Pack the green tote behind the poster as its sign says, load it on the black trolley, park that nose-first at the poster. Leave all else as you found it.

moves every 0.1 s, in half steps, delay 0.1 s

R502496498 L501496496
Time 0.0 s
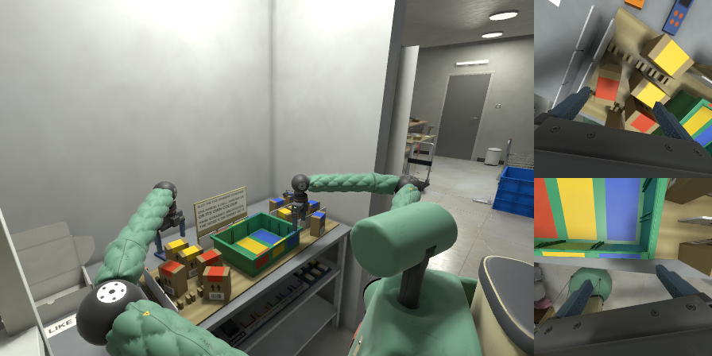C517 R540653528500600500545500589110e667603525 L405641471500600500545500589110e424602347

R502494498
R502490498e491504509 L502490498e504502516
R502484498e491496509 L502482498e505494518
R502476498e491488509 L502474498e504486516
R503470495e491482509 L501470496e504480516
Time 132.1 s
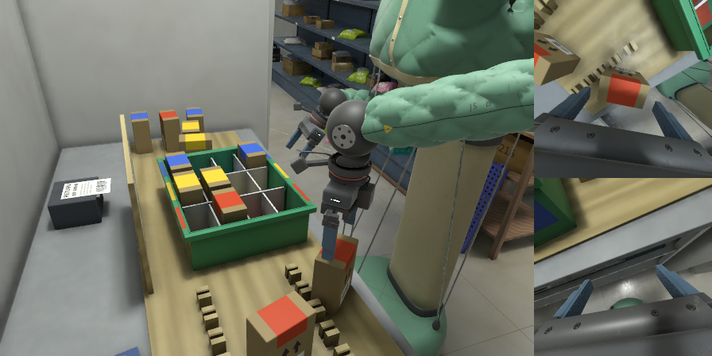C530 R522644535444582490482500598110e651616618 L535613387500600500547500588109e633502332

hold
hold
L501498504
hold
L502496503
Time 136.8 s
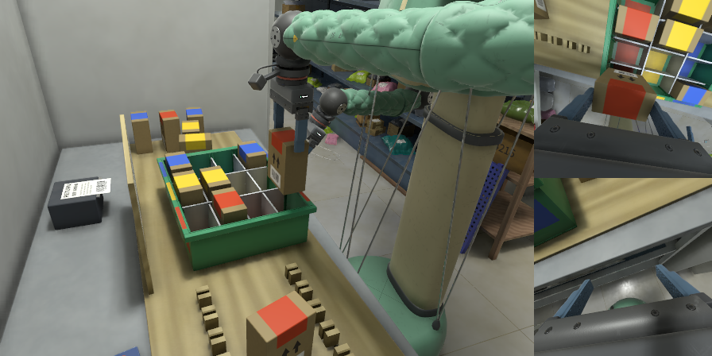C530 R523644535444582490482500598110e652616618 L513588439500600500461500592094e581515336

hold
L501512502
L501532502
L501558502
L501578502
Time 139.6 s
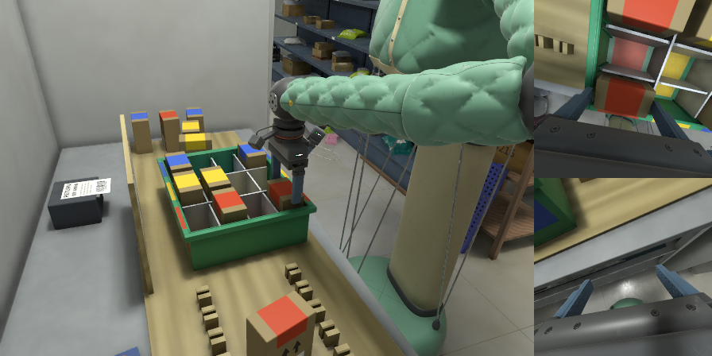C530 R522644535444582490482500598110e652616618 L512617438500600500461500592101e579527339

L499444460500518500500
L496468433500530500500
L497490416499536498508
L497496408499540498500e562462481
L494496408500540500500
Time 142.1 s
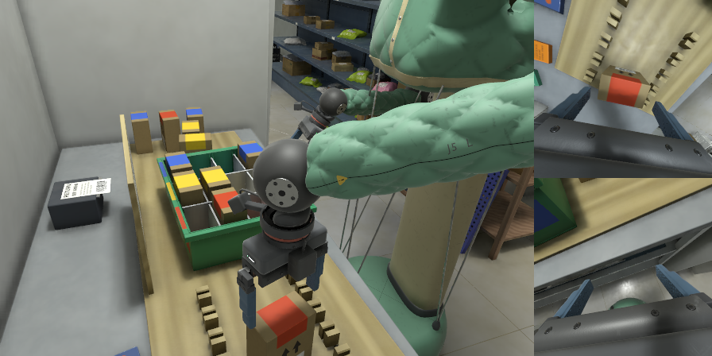C530 R522644535444582490482500598110e652616618 L508612348500600500580500560109e621506331

hold
L501506502
L499516503
L499530503500502500500e480504499
L501536504
L501532504
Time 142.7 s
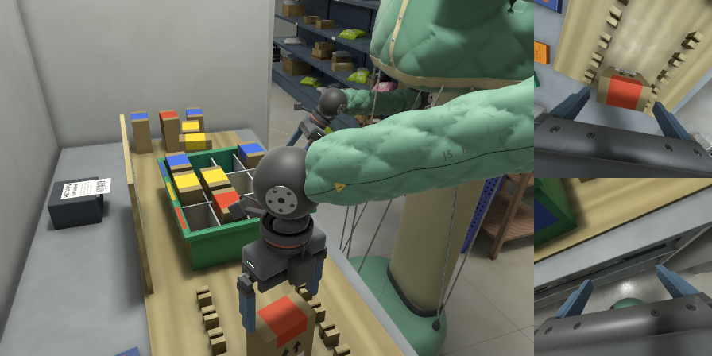C530 R522644535444582490482500598110e652616618 L508616349500600500580500560109e619506331

L504524502500502500500
hold
L502500503
hold
L502496503498500501478
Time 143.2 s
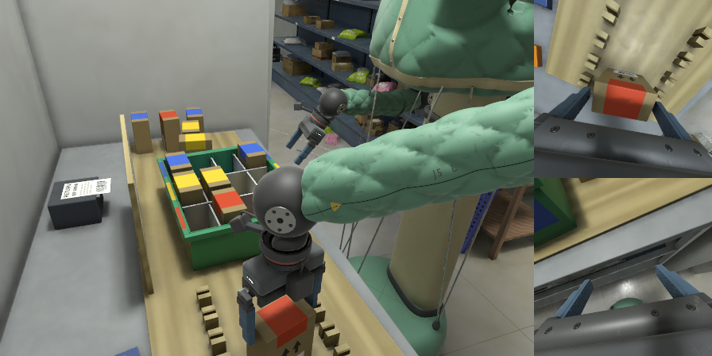C530 R522644535444582490482500598110e652616618 L507622349500600500581500559109e617507331

L501496502
hold
hold
hold
hold
L501488502
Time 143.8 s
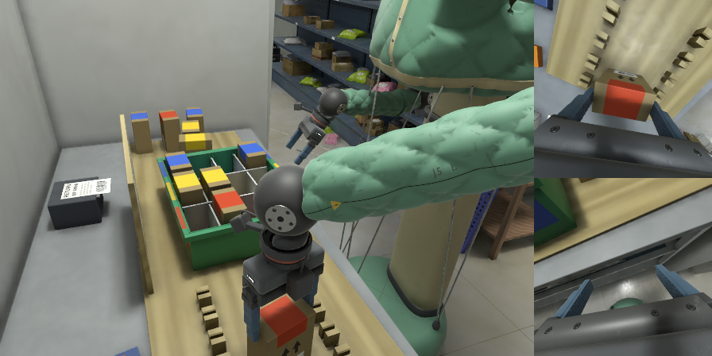C530 R522644535444582490482500598110e652616618 L507622349500600500581501559094e617507331

L501472502500500500504
L501444502
L502412503
L502388506
L502382511
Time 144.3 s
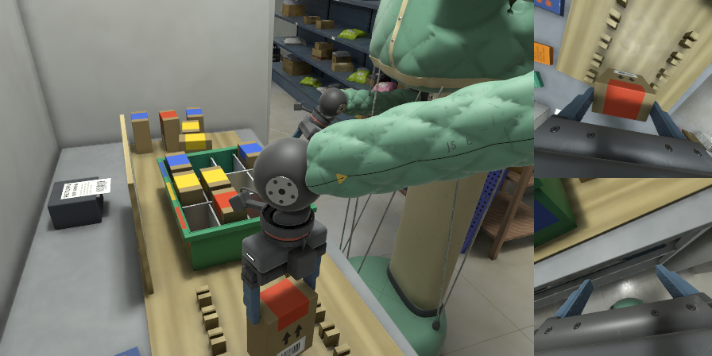C530 R522644535444582490482500598110e652616618 L507609349500600500581501559094e621505331

L500392522500496500500
L495406539500490500500
L494426552500482500500
L494452559500472500500
L492470568500462500500
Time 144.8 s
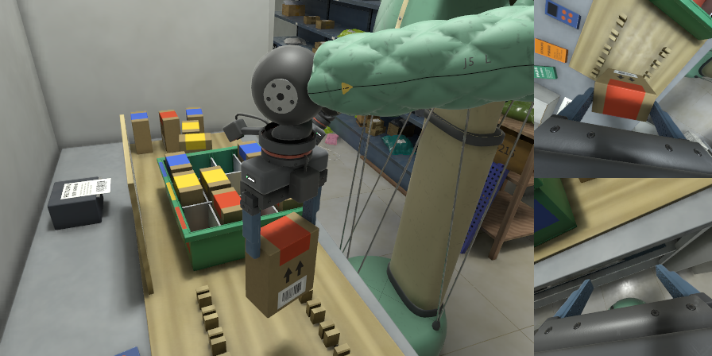C530 R522644535444582490482500598110e652616618 L506586357499600499575501566094e626501331

L493484577500460500500
L492490585500460500500
L491494588500460500500e456506498
L491496588500460500500e454504499
L491494590501460502500
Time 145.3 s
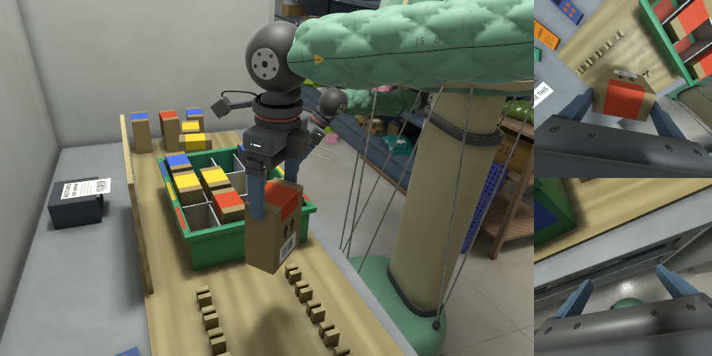C530 R522644535444582490482500598110e652616618 L504584377500600499547501588094e619503331

L492496589503460501500
L491496588500460500500
L493496587500462500500
L492496589500462500500
L491496588502462499500e438512508
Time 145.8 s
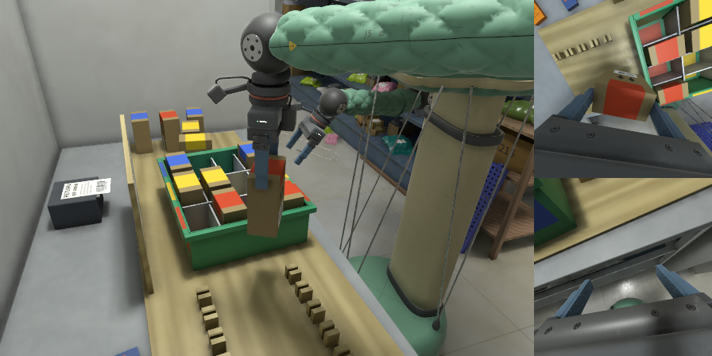C530 R522644535444582490482500598110e652616618 L501584399500600499514501599094e605505331

L491496590500460500500e430510511
L491496588501460502500
L491496588501460502500
L493496587500460500500
L493500584500462500500
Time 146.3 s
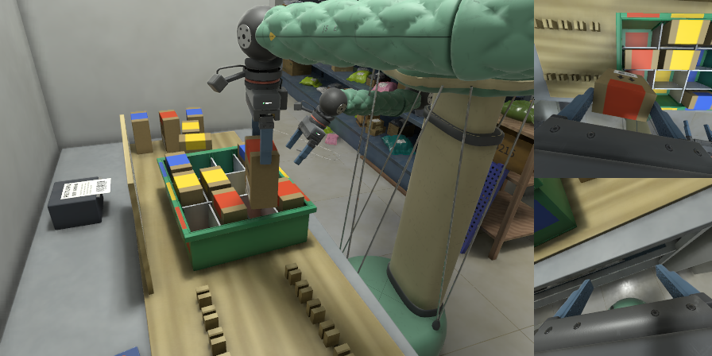C530 R522644535444582490482500598110e652616618 L498584421500600500478500598094e588509334

L493508565500470500500
L496516541500482500500
L501516519e483508507
L504508507e496498501
hold
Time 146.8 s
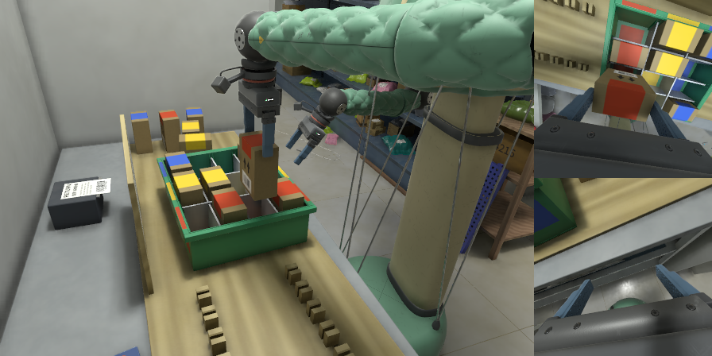C530 R522644535444582490482500598110e652616618 L496588432500600499461501592094e576514338

hold
hold
L498512504
L498532504
L499558503
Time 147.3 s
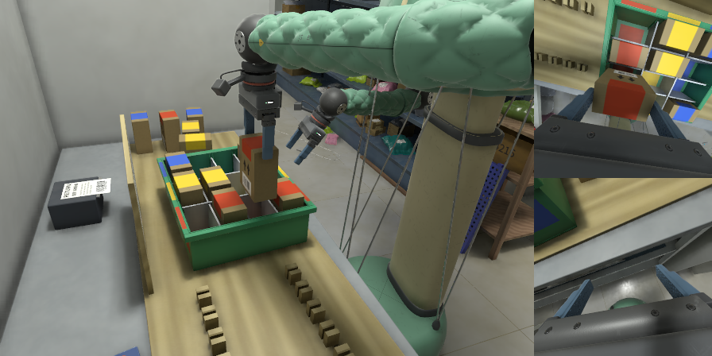C530 R522644535444582490482500598110e652616618 L496590433500600500462500592094e575513338

L501578502
L504588502
L504588502e491532508
L501578502e488524508
L502566503
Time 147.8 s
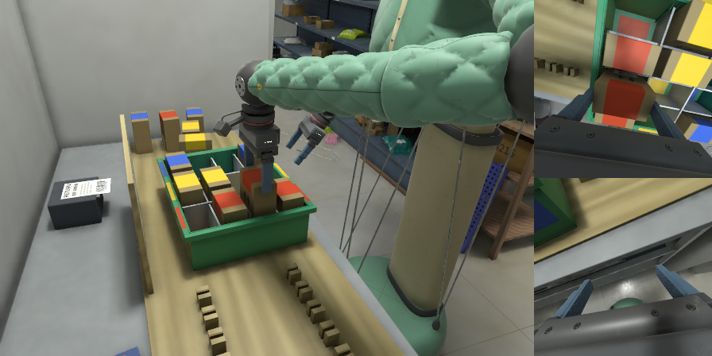C530 R522644535444582490482500598110e652616618 L496611433500600500462500592094e573521340

L502544503
L503526501
L503512501
hold
hold
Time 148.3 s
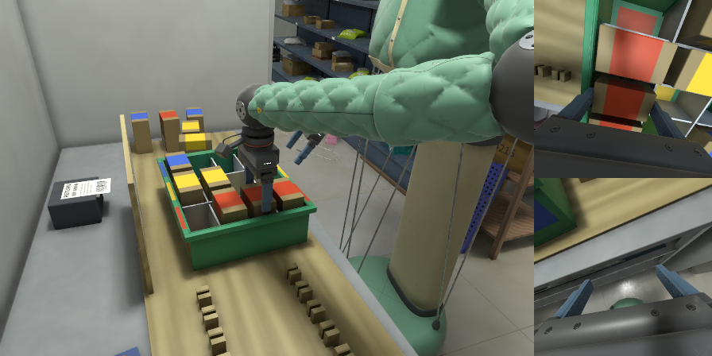C530 R522644535444582490482500598110e652616618 L496621432500600499462501592094e572526341

hold
L499498503501500502510
L499498503500500500507
hold
hold
L502494503
